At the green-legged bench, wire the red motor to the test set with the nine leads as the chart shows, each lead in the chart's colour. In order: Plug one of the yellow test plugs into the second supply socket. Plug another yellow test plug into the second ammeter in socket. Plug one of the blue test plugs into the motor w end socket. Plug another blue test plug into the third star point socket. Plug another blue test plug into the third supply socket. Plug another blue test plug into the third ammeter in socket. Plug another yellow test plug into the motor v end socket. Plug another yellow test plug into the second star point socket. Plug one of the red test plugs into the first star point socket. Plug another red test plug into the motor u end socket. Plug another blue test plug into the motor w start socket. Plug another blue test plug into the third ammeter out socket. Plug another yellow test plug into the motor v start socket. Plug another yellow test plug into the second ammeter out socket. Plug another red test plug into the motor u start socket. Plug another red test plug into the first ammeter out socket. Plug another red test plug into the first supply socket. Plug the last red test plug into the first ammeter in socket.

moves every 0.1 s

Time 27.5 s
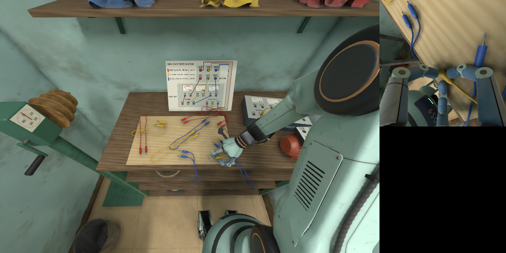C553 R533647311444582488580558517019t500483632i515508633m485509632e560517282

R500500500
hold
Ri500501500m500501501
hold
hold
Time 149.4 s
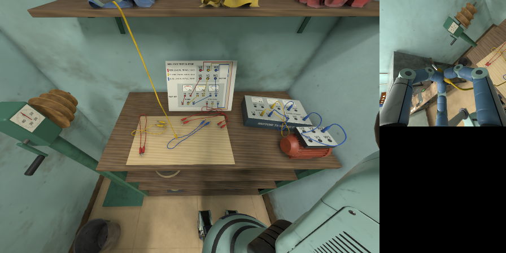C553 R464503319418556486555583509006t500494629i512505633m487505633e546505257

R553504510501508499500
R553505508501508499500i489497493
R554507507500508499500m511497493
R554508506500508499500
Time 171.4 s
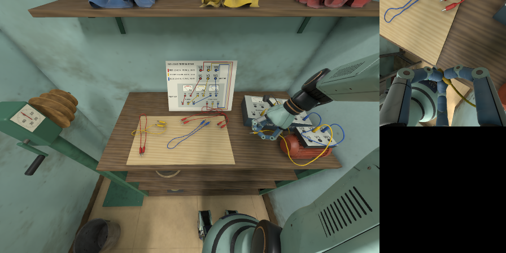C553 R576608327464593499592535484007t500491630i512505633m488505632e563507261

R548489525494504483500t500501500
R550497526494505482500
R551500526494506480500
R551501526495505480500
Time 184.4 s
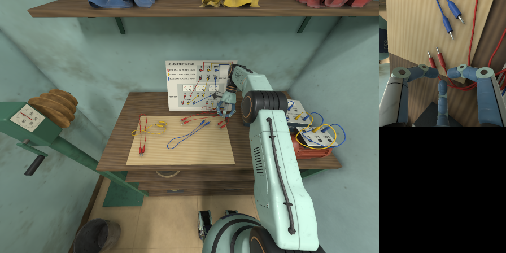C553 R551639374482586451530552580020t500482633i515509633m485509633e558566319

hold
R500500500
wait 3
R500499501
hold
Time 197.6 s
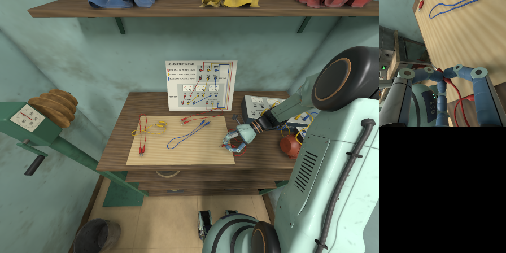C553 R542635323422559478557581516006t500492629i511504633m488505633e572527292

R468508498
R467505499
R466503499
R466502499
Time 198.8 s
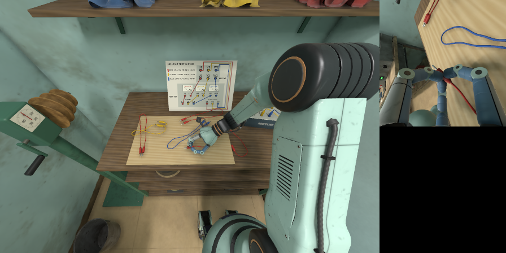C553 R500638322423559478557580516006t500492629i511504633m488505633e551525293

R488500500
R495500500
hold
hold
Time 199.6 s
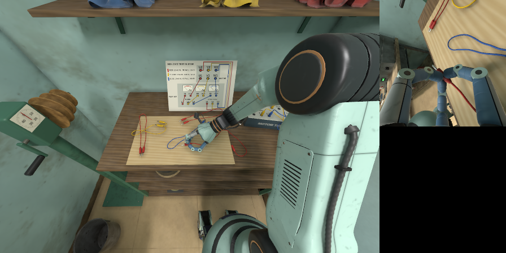C553 R498629323423560479558580516006t500492629i511504633m488505633e550521288

R506450501501501495500
R510442502502502493500
R516440504504503491500
R523442506504504489500t500502500i489497493m511496493
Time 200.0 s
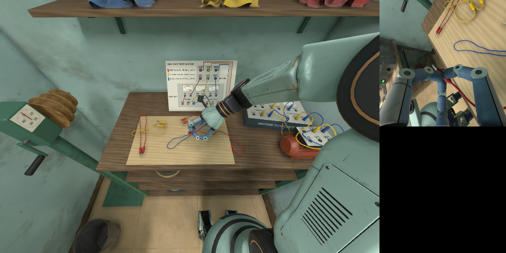C553 R504604324430570485568571517006t500492629i511504633m488505633e552509267

R532449509505505487500
R540457511506506486500
R547467514506506485500
R552476515507507484500
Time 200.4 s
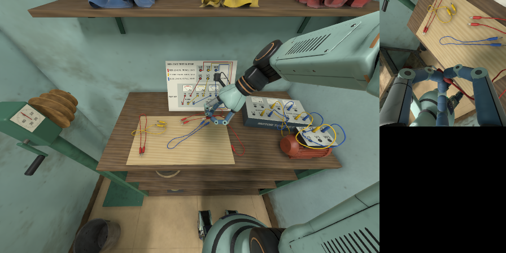C553 R523587330446584498583554516006t500493629i512504634m488506634e553503251

R557484516508509484500
R558490516509509484500
R560493517509510484500
R558494517509510485500
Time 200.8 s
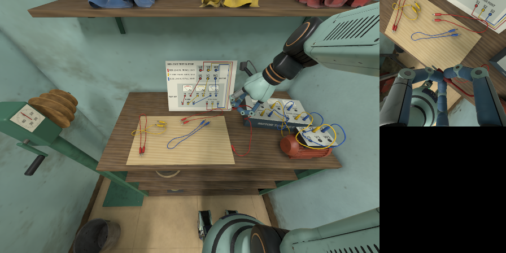C553 R549582337467593516594532508006t500493629i512504634m488506634e553502244

R559495516509511486500
R559495516509511487500
R559495517507511489500
R559495517506511491500
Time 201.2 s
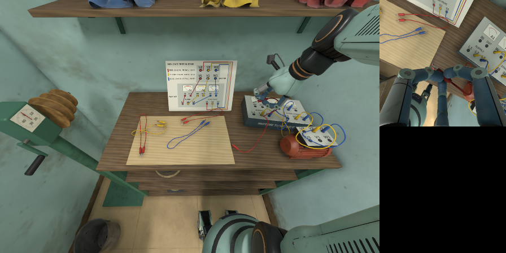C553 R575580344486594531599516495006t500493629i512504634m488506634e554502245

R561496518504512492500
R560496517501512493500
R559496518498511494500
R559497519495511494500
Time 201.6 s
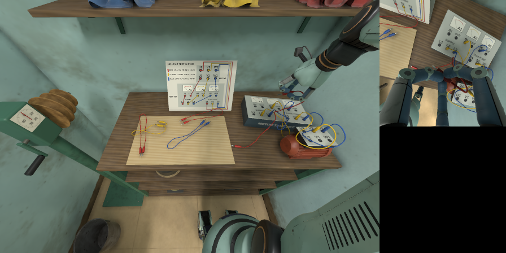C553 R598577351499594533598508480006t500493629i512504634m488506634e559504254

R560502519492512494500
R559507519490512493500
R556518518488512492500
R551530517486513490500
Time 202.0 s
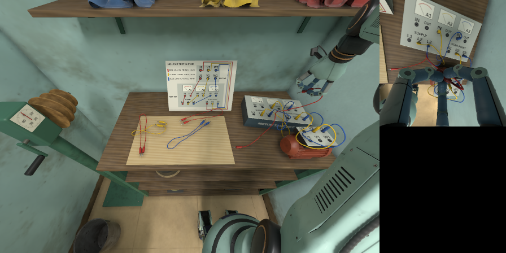C553 R627581359515598515592492461006t500493629i512504634m488506634e572513273

R541542515484512488500
R531553512483512486500
R520557509485511485500
R512557507486509484500t500500501m511494492
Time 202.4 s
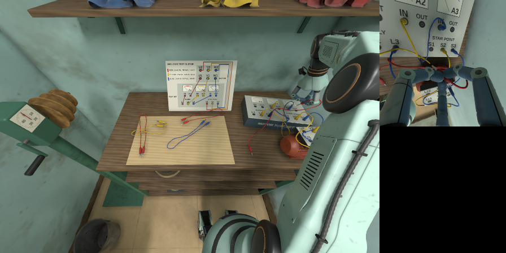C553 R640603363534593488579464450006t500493629i512504634m488506634e580529291

R506550504488507486500
R503543502491505489500
R501534502494503492500
R500524501497501495500
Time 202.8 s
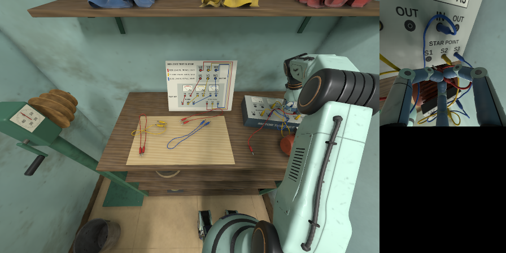C553 R641619363546585474569447451006t500493629i511504634m488505634e580541302

R500514500t500502500m511495493
hold
hold
hold
hold
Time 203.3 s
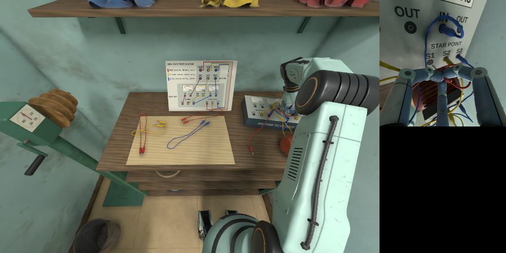C553 R641621363547584474569446451006t500493629i512504634m488505634e580542303

hold
R500502500
R500505500
R500506500
R500506500
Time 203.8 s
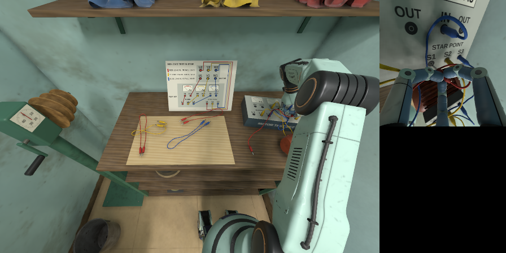C553 R641623363547584474569446451006t500493629i512504634m488505634e580543303

R500506500
R500505500
R500503500
hold
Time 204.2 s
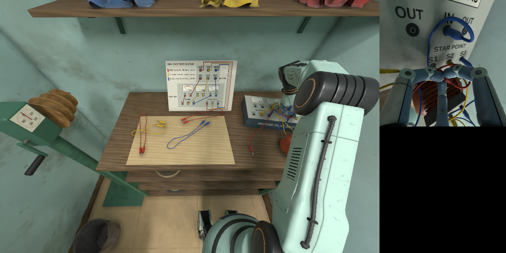C553 R641625363547584474569446451005t500493629i512504634m488505634e580543304

hold
Rt500503499i487495491m513494491
R498500501t500505498i485494489m515493489
R496500502i484494488m515492488
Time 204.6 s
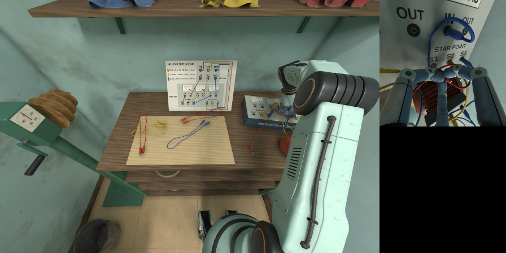C553 R641624364547584474569446451004t500495628i512503634m489505634e580543304

R495500503m516492488
R494500503m516492487
R495501503
R497503502t500503499i483494487
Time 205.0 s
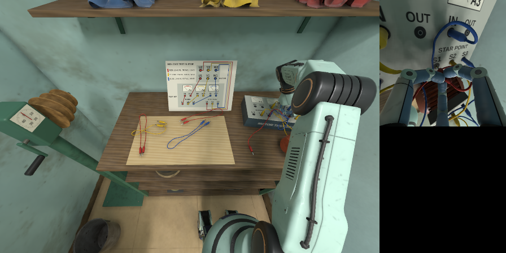C553 R639624365547584474569446451004t500495628i512503634m489506635e579544305

R498505501
R499507500
R500508500
R500508500
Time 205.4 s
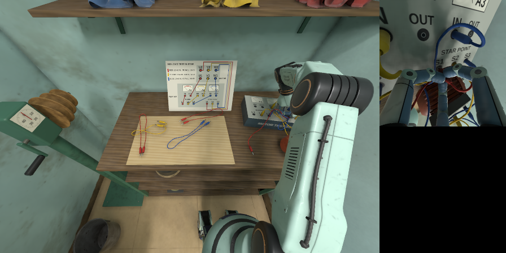C553 R639626365547584474569446451004t500496628i512502634m489507635e579544305

hold
hold
hold
R500500500500500500500
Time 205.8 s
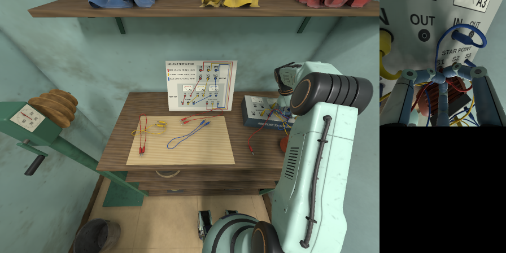C553 R639627365547584474569446451004t500496627i513502634m490507634e579544305

hold
hold
hold
Ri483494488
R501502500t500499501i487496491m511493490
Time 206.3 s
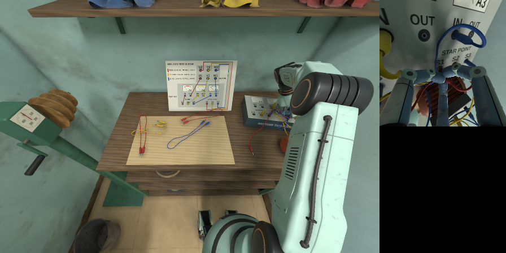C553 R638627365547584474569446451002t500496628i511499632m490507634e579544305

R501503499t500492503i496504496m502498495
Rt500486505i504510500m495502498
R501502500499501500500t500486505i505511501m493503499
Rt500489503i506511502m493503500
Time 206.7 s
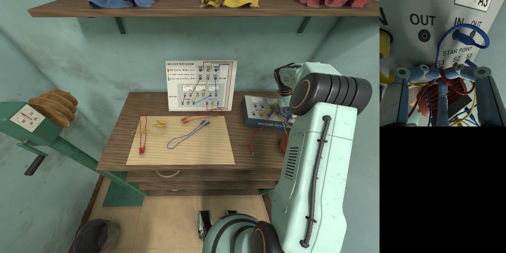C553 R639627364547584473568446451018t500483632i514507632m485509632e579545305

R500500500500500500500t500493502i504506502m496502501
Ri501501501m499500501
hold
R501499500501500503500
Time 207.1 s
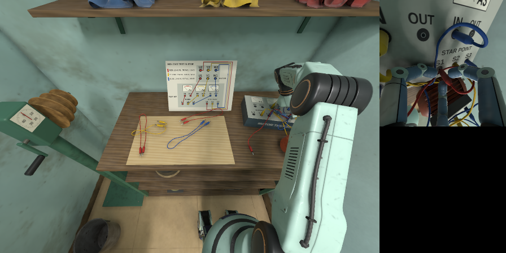C553 R639627365547584473568446451023t500480632i517510633m483509633e579545305

R501498500503500507500m501500500
R502497499506500512500t500499501
R504497498507500515500t500501500
R505498497508500517500t500502500
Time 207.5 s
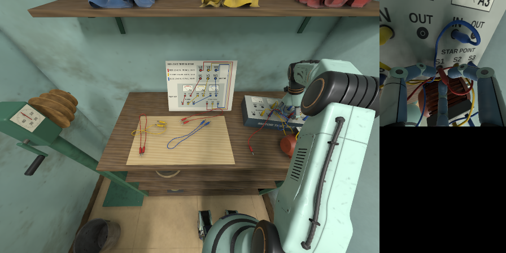C553 R639626364530594481577465447024t500478634i516510633m484510633e583542302

R504498498508500517500t500503499
R503498499506500511500
Rt500502499
hold
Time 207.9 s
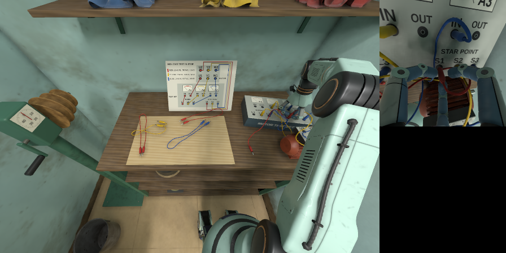C553 R640626364517598488581479445022t500481633i516510633m484510633e587541299

hold
Rt500505500i496497500m504497500
hold
Rt500505500i495497500m505497500
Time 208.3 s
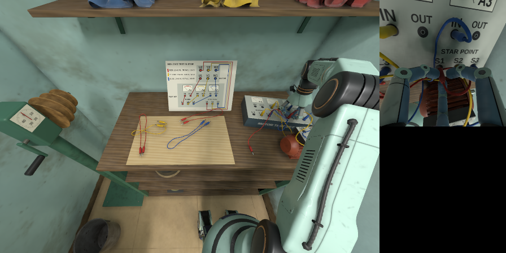C553 R640626364517598488581479445014t500485633i513507633m487507633e587541299

Rt500504500i495497500m505497500
Rt500499500i495497500m505497500
Ri497499499m500500499
Rt500506496i493496494m507496494
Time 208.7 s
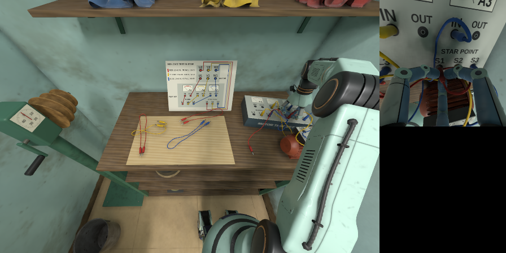C553 R640626364517598488581479445010t500485633i510505633m489506633e587541299

Rt500512492i487493488m514493488
Rt500513492i486492488m515492488
R500502499500501500500t500512493i487493489
R500504498t500513492i485492488m515491488
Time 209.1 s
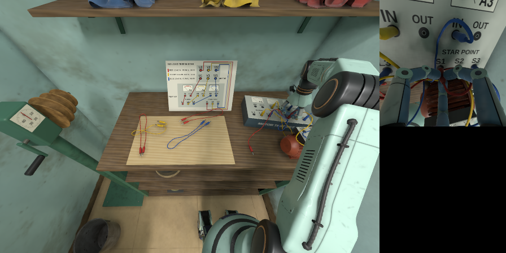C553 R640626364517598488580479444007t500487632i509505632m490506632e587541299

R501506498t500514491i484491486m517490486
R502508499t500514490i483490485m517489484
R502510499
R502511498m517489485
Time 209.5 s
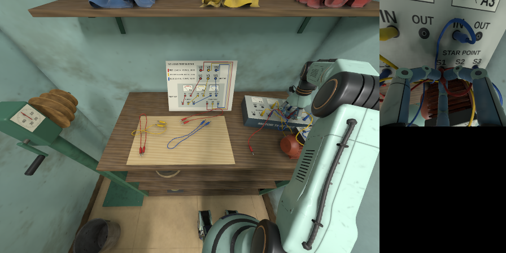C553 R640627364517598489580480444007t500488631i509505632m491506631e588541299

R502513498
R502514498
R502515498
R502516498
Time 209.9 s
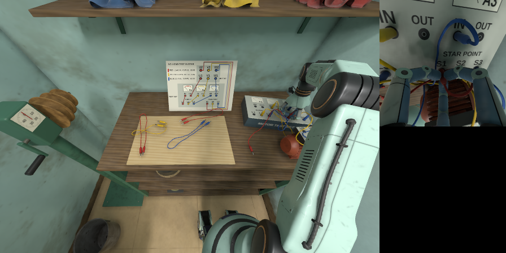C553 R640628365517598489580480444007t500488630i510506631m491507631e588542300

R501501501500500500500
hold
hold
R501501500
hold
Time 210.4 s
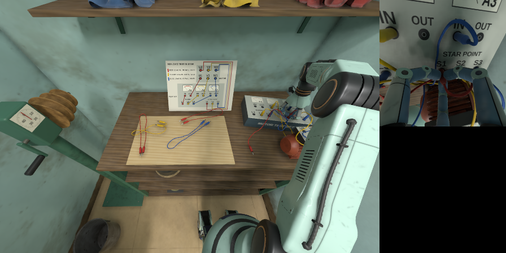C553 R640628365517598489580480444007t500488632i510505631m490506632e587541299

hold
R501496500
R501492500
R501488500
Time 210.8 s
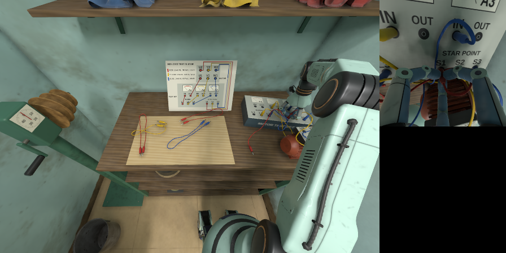C553 R639627364517598489580480444007t500487633i509504632m490505632e587541299

R501485501t500515488m518491484
R501486500
R501489500
R500493500t500511491i486494490m514493489
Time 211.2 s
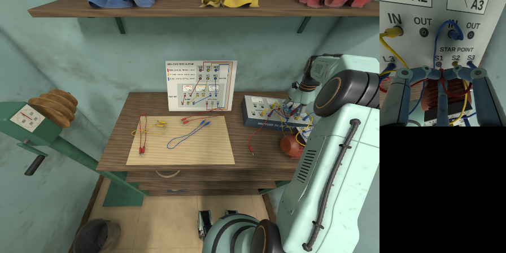C553 R640621365517598489580480444007t500487632i510504632m491505632e587540298

Rt500511492i487494491m513494490
hold
hold
R500496500
R500491499
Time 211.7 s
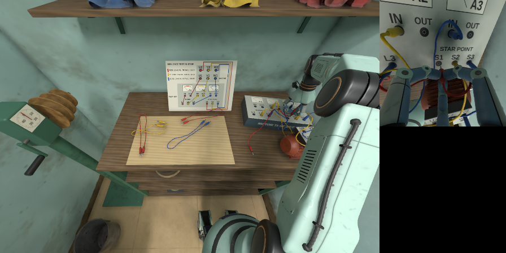C553 R640621364517598489580480444007t500488632i510504632m491506632e587539298

R500486498
R500482497500502500500
R500479495501511501500
R500477494501520502500
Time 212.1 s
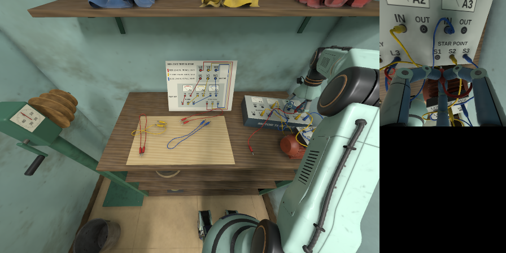C553 R640613363516598489576480438007t500488632i510504632m491506632e586537296

R501482493502527502500
R501490494502531502500t500511491i486494490m514493489
R501493495503532502500t500513490i485493488m515492488
R501496495503532501500t500514488i483492486m517491485
